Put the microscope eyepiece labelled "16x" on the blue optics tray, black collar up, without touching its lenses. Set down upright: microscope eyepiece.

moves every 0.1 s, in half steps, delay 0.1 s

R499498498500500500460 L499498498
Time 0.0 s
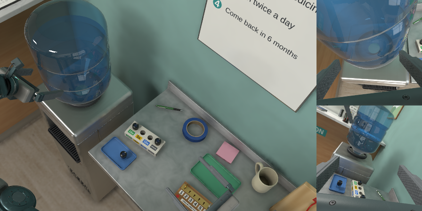C558 R534741337438507578572467560128e590792221 L416737416532573560583510445128e317715355

R492506510496502499460
R482516532489502497460
R467532561480504495468 L499498496
R456546584473506493500
R450558598468510490500
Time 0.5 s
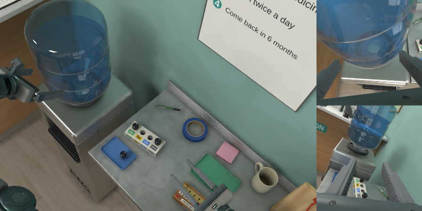C558 R530745344439514578573470562056e591789226 L416737416532573560583510445128e317715355

R448562601468510490500
R448564601468510490500
R450566598468510490500
R452566591470510489500e470482620
R458562582473508491500e438536631
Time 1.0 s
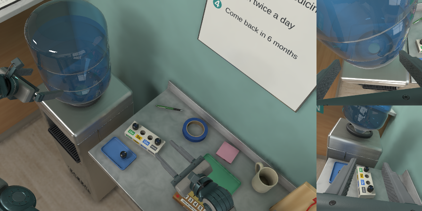C558 R519759367446537576575480563056e591781251 L416737416532573560583510445128e317715355

R461558572475508492500e408578636
R460562575473508493500e386590640
R456570582471510493500e382568633
R453576589471510491500e387542621
R453580589471510491500e398522606
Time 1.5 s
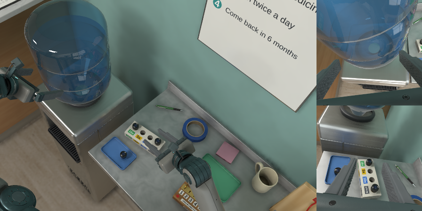C558 R510774385452555569577489562056e572793280 L416737416532573560583510445128e317715355

R455582587470510489500e407506593
R456584584471510491500e411498584
R458576575475508490500e422490573
R464568566477508492500
R472552551484506494500
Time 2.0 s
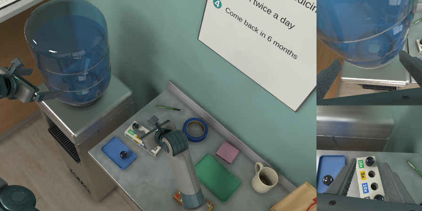C558 R500792404460572557581498559056e552795300 L416737416532573560583510445128e317715355

R481538536488506495500
R491522519
R496508507498502499500
hold
hold
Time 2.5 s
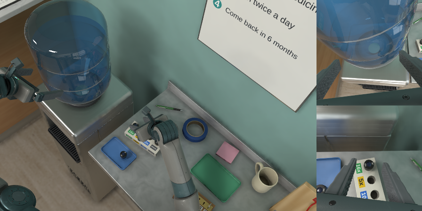C558 R497799411463577553582500557056e545792307 L416737416532573560583510445128e317715355

hold
hold
hold
R500496494
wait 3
R496516507498492499500
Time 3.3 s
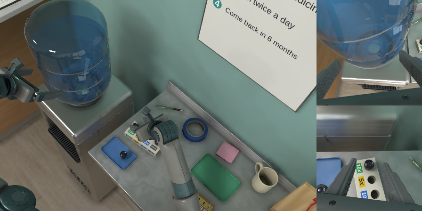C558 R497798411463577553582500557056e545792307 L416737416532573560583510445128e317715355

R492538517495486495500
R486558524492478494500
R482564526492474494500
R483556521495480495500
R483542515
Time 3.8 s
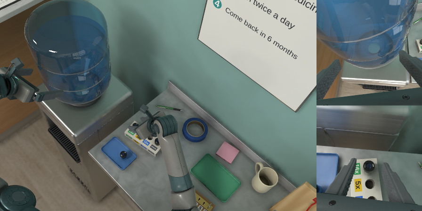C558 R494809415459580544574501567056e541791310 L416737416532573560583510445128e317715355

R489526507
R493516504
hold
hold
hold
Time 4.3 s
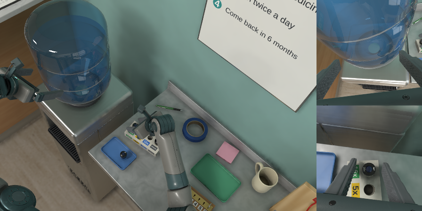C558 R492814417459581542572500569056e538791312 L416737416532573560583510445128e317715355

hold
R499498496500500500493
hold
R499498498500500500493
hold
R501498498502500499493
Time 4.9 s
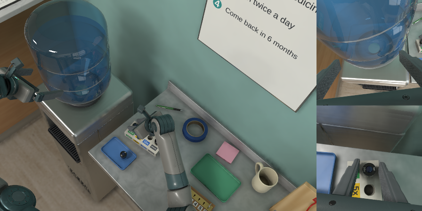C558 R492814417459581542572500569042e538792312 L416737416532573560583510445128e317715355

hold
R501498496500500500493
hold
R499496498500500500493
hold
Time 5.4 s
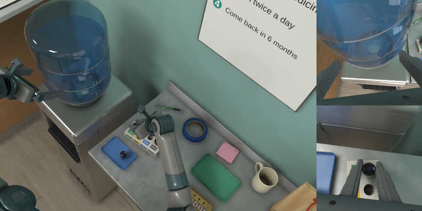C558 R492814417459581542572500569028e538792312 L416737416532573560583510445128e317715355

R499490498500500500493
R499480496500500500504
R499464496
R499446496e505466511
R494436493500498500500e506460513
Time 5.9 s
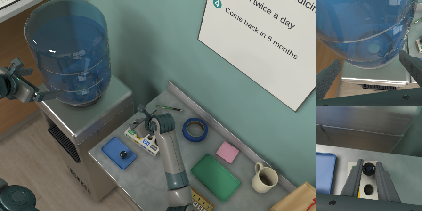C558 R492812417459581542572500569027e538790312 L416737416532573560583510445128e317715355

R488432485500494500500
R471446468500486500500
R453462446500476500500
R435480428500468500500
R428494418500466500500
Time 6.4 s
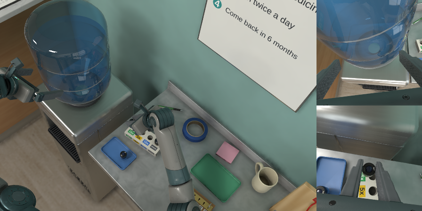C558 R488800413457581540567500574027e539784314 L416737416532573560583510445128e317715355

R429506420500466500500
R432514425498468501500
R444516436499472502500e492522494
R456516450499478502500
R472512466500484500500
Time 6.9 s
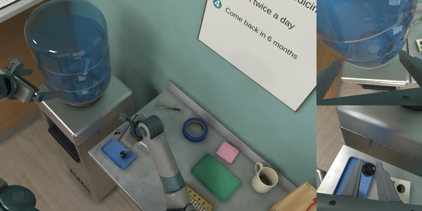C558 R473801397449581528548500588027e538791312 L416737416532573560583510445128e317715355

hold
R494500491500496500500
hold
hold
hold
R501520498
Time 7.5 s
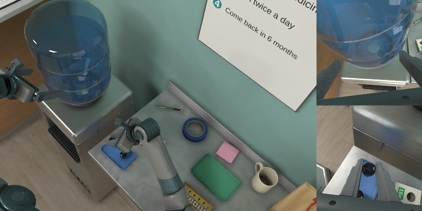C558 R469803393446581524541500591027e537792311 L416737416532573560583510445128e317715355

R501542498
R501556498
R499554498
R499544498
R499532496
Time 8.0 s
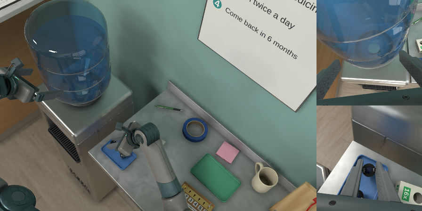C558 R469812393446581524541500591027e537797309 L416737416532573560583510445128e317714355

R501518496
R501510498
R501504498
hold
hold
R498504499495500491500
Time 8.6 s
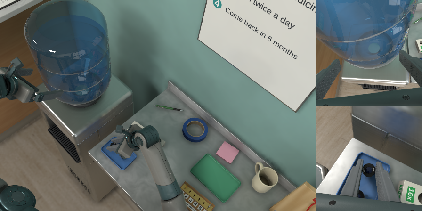C558 R469815393446581525541500591027e536800308 L416737416532573560583510445128e317714355

R496506501491500484500
R494508502487500476500
R494508502487502476500
R496506499493502483500
R498504499497500490500
